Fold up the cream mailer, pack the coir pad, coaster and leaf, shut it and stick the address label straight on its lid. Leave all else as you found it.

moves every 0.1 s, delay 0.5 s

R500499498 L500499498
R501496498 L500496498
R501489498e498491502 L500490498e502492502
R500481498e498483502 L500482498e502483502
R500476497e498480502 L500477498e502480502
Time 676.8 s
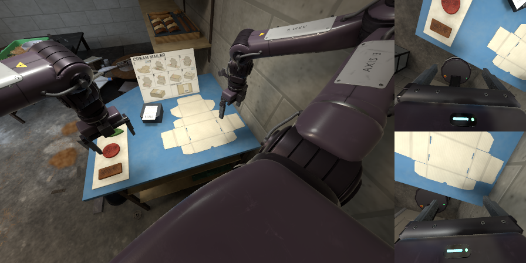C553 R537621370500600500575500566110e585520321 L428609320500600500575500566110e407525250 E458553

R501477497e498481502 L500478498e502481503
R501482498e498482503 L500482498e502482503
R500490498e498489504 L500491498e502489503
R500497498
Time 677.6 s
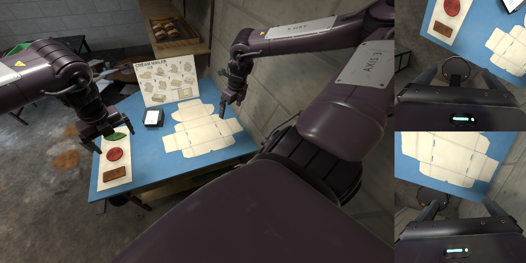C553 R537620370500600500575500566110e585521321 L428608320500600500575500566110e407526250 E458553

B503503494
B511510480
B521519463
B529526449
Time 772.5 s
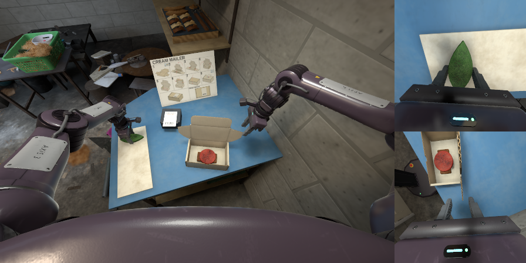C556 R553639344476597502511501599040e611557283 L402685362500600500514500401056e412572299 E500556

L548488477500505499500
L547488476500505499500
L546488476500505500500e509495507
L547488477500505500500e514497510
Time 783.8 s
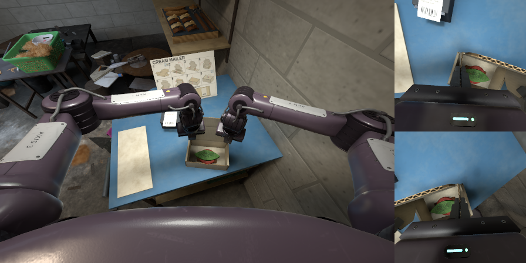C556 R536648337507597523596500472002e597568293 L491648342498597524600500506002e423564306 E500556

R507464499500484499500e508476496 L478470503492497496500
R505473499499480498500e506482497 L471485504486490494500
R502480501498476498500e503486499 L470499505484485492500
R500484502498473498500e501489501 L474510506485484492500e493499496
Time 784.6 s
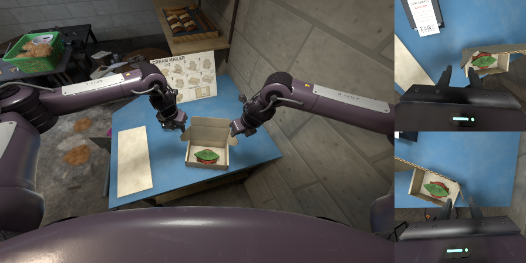C556 R543632337491597521590499544040e611553285 L475637345516598507596486477040e404557299 E500556

R501485499499472498500e492477506
R501485500499472498500e491478506
R501486500498472498500e489478507 L499499499
R501486501498474498500e489480507
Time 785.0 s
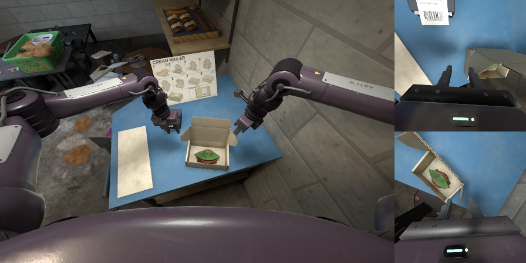C556 R544626338487598513563499577040e611547284 L471649348521598498597479489040e405560299 E500556

R501491500499484499500e492487505
hold
hold
hold
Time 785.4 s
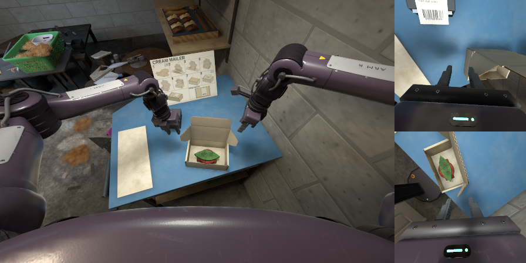C556 R544621338485599506530499595040e609538286 L471649348521598498597479489040e405560299 E500556

hold
R482498508504500498460 L502499498500500500460
R466496517508500497500 L505499498
R458497519509501496500 L503500499
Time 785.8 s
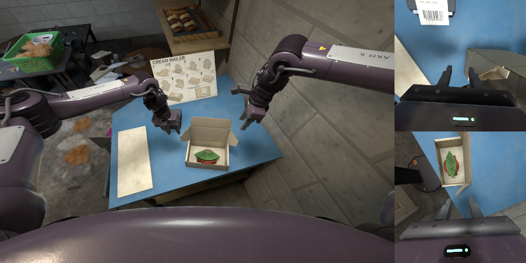C556 R545618338486599501511500599040e607533287 L471649348521598498597479489040e405560299 E500556

R458499516508501497500
R458502512
R461506508502500499500e463501520
R476510505e475503513
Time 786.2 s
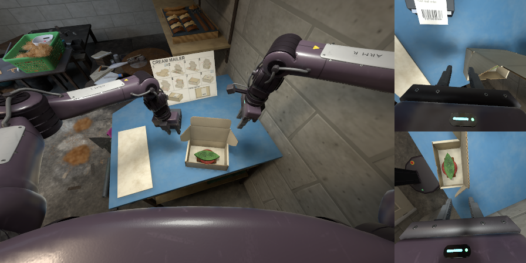C556 R538618342488599507511494599040e601532292 L472649348521598498597479489036e406560300 E500556

R492512499e492506505
R500510485e503506500
R500506473e509503497
R500509470e507505498
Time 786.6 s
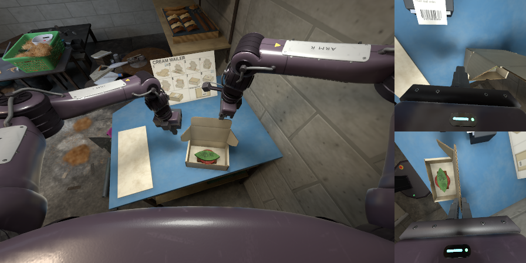C556 R520619348492599514512487598000e587532301 L473649347521598498597479489000e407560300 E500556

R500511472500501500500e505507499
R500516474501501500500e505508499
R500520476503500500500
R501524481
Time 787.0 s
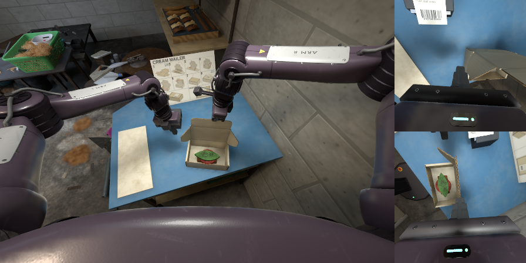C556 R517622344491598515511486598000e587533301 L473649348521598498597479489000e406560300 E500556

R501524487
R502522493
R501519497
R502516502498500500500
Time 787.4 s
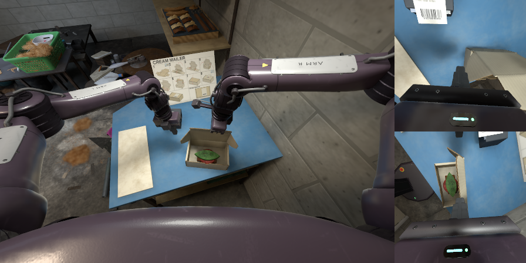C556 R516625335491598518512483598000e589534302 L473649348521598498597479489000e407560301 E500556

R502515506496500500500
R503514511494500500500
R503511512493499501500
R502496507497499501500
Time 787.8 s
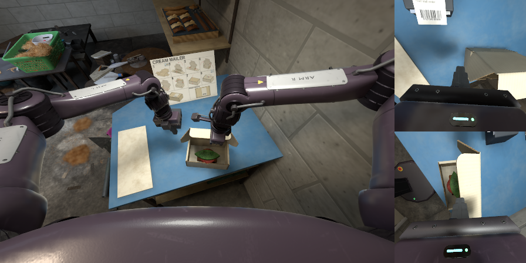C556 R516635329491598518512483598000e588540301 L473649348521598498597479489000e407560300 E500556

R501481501502500500500e502488498
R501474501
R501474504
R501477509
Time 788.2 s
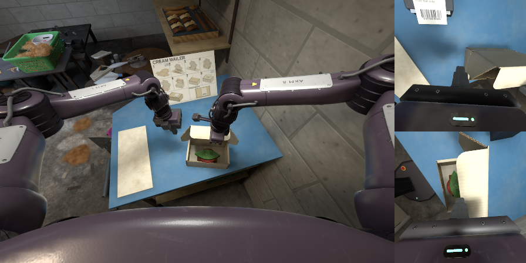C556 R516641334491599510511491599000e587543303 L473648348521598498597479489000e407560300 E500556

R505481512
R523489506498500502500
R542495498497500504500
R552498493496499505500e543501472
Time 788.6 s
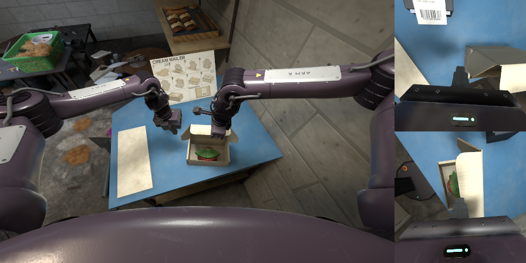C556 R517631335491599512511489599000e588538302 L473648348521598498597479489000e406560300 E500556

R553500492496499505500e538502471
R549504493496499505500e531506473
R542510496497500504500e524507477
R530523500498500502500
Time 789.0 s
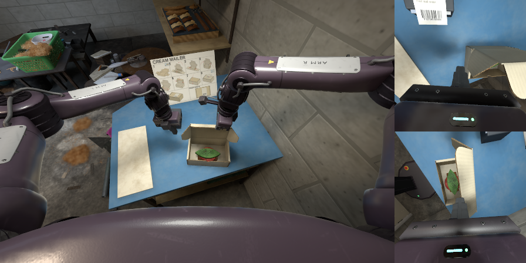C556 R524626338489599510512492599000e592536299 L473649347521598498597479489000e407560299 E500556

R519536502499500501500
R508546502
R501546501500500500500
R498528500
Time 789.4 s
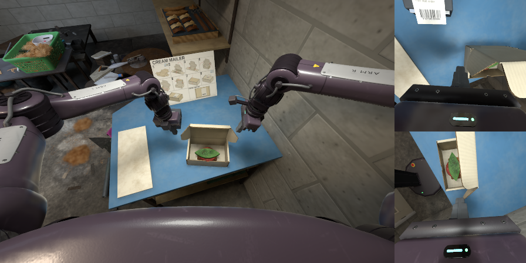C556 R547628336481598504511498599000e611538284 L472649348521598498597479489000e406560300 E500556

R498508499
hold
hold
R499499510500498500500 L507499502500498500500
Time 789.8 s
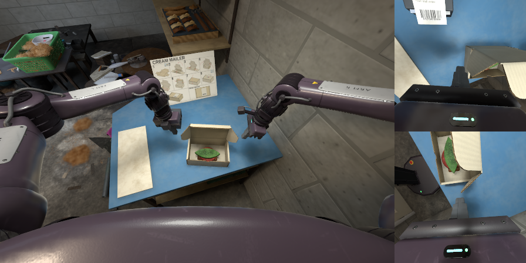C556 R552647337479598502511500599000e611546284 L472649348521598498597479489000e406560300 E500556

R497499520500495500500 L514500505500495500500
R492500516 L518501505
R487500506e488499512 L518502502
R483498500e489498511 L518503500500500500500
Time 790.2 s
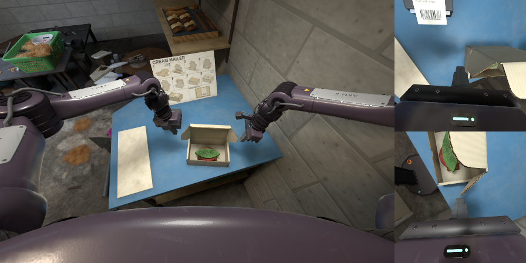C556 R552649337479598502511500599000e611547285 L472649348521598498597479489000e406560300 E500556

R482497498 L517506499
R483499498 L516511500
R485500500 L514517501
R488502501 L509520500
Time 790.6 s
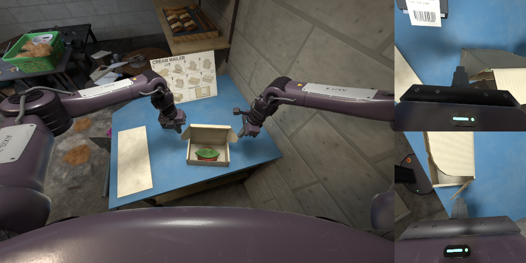C556 R549650343479598501506500600000e605547290 L480649349521598499598479493000e412561302 E500556

R493504500 L504521499
R496503498 L501517498
R497501496 L500512495
R498502494 L500508490
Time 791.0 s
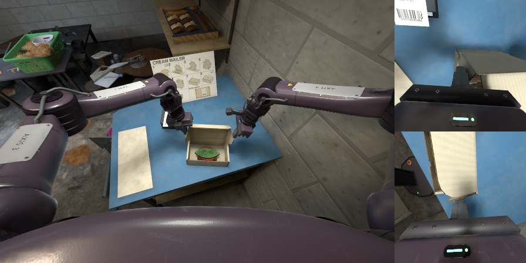C556 R542650344479598501506500600000e602548294 L487655351521598499598479493000e419564305 E500556

R498504491 L500506485
R498505488 L499506482
R498506487 L499506481
R498508486 L499507479e495503498
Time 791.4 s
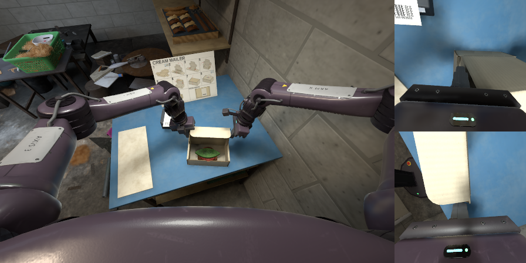C556 R541651343480598502506500600000e601549294 L488661350521598499598479493000e421568304 E500556

R498510486 L499508479e495503498
R498511487 L499510479e495505497
R499511488e499504501 L498511480
R499511490e498503501 L498512482
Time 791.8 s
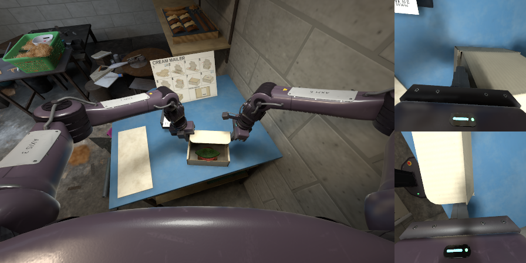C556 R540654339480598502506500600000e602550293 L487663344521598499598479494000e417570302 E500556

R499510492 L495511486
R499507495 L485509492
R499505496 L475509497
R500505496 L478513495
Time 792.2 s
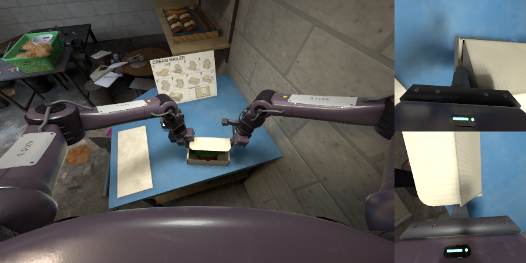C556 R540657335479598502506500600000e604551292 L487666337521598499598479494000e414570301 E500556

R504506496 L488518489
R519495499 L496521487
R532484503 L498521488
R524487502 L498513492
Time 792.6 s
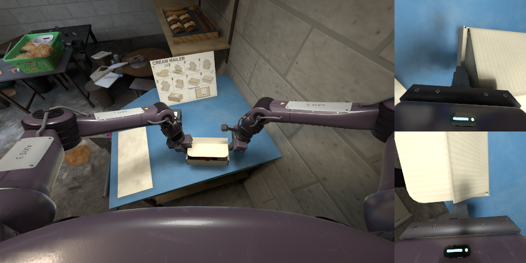C556 R539662332479598502506500600000e603554292 L482671333521598499598479493000e409572298 E500556

R508495500
hold
hold
hold
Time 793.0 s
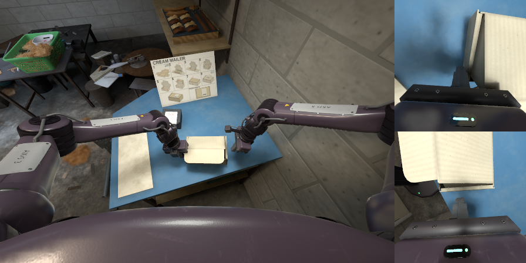C556 R547661332479598502506500600000e608553288 L480680328521598499598479493000e408576296 E500556

hold
R486492491502500494540 L500500499
R471485483504501489540e481492519
R464482481506502488540e473490524 L499500499
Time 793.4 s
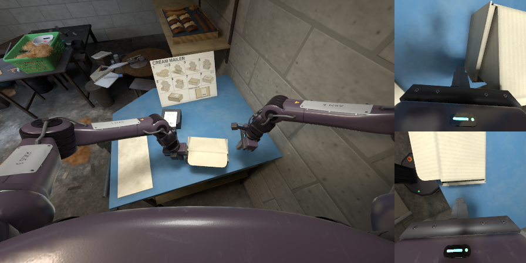C556 R549659332479598501506500600000e609552287 L479681327521598499598479493000e407577295 E500556

R463484483505502489540
R461490488503501491540
R459497493502500494536
R457503498501500497500 L501496500
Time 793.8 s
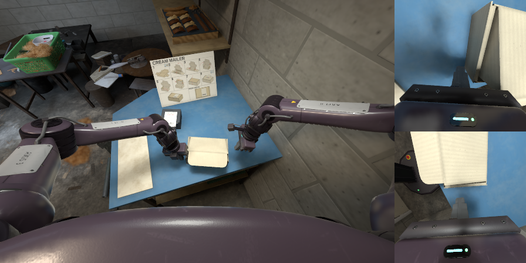C556 R543656329487599504507496600000e605550290 L479680327521598499598479493000e407577295 E500556

R460506501 L500493501
R474504500 L498489503
L497485504501503500500
R500501499 L499482509506521499500e499484506
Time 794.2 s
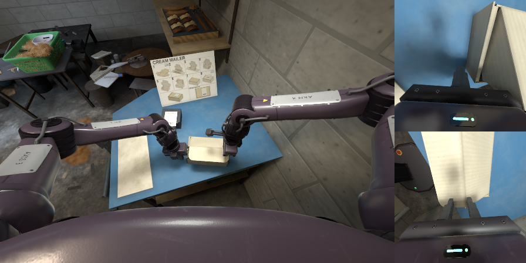C556 R529651324500600510508490599039e595548299 L479680327521598499598479494000e408577295 E500556

L501481514511541498500e501479509
R502500499e499497500 L502482517513549497500e503480509
L502486515513550497500e504481508
L505491512513550496500e508484509
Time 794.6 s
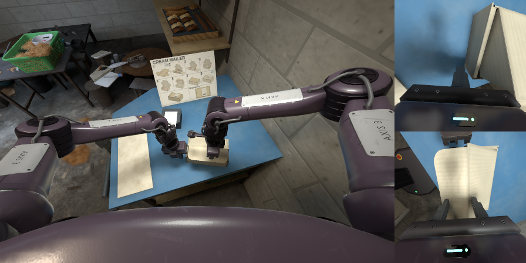C556 R516653324502599510508489599054e580551306 L478677328521598499597479493000e407575295 E500556

L508496508513551496500e511487509
L509498506513551497500e512489508
L509500506513547497500e515491509
L509507503508529498500
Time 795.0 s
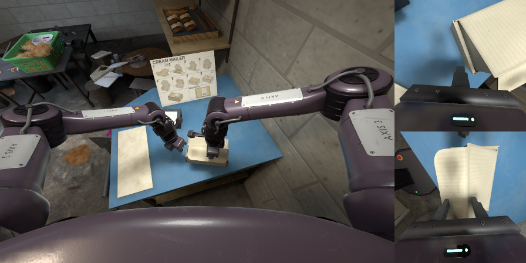C556 R515653324501599510508490599054e579551306 L478669335525597501575481437000e406567298 E500556

L509513499
L506514497
L503510499
L500509499
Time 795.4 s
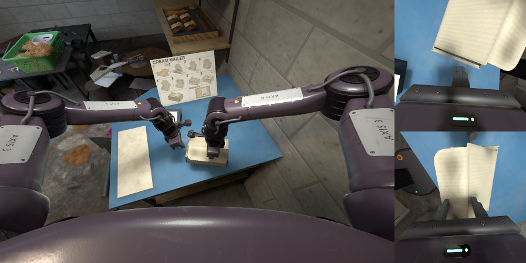C556 R515653324501599510508490599053e579550306 L482668339530595498500498400000e411560302 E500556

L500509499
hold
hold
R500501503506502500500
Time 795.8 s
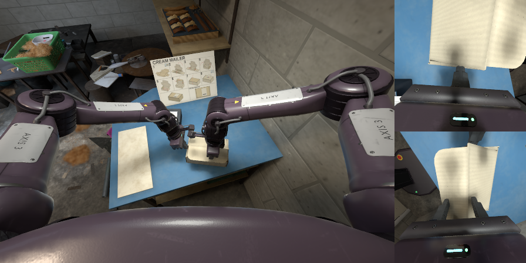C556 R516653325501599511508489599054e579551307 L485672340531595497491500400000e414562304 E500556

R499503506513504499500
R500507507518503498500
R501510507521501498500
R502512509516500499500
R502512512
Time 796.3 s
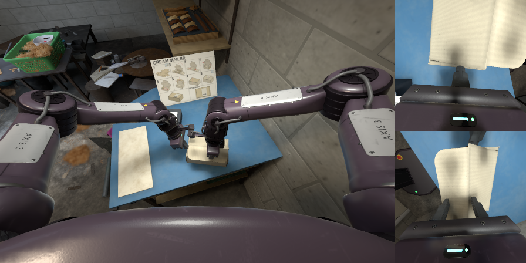C556 R516653325501599512508488599054e579551307 L485672341532595497491500400000e415563304 E500556

R503512517494501500500
R503512518484500501500
R502511513486500502500e501501500
R502509505492500502500e498502500
